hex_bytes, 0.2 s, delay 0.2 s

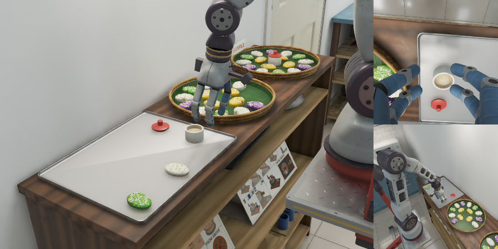R 43 465 947, -13 99 8, -47 1 -88, 45, tips 18 -31 147, 18 30 147, -18 30 146, -18 -30 146. Camera 544, -1 46 89, 100 3 0

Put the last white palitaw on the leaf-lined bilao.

7A3A5182F7F87FD7CDA44800800800800800800800800800800800800
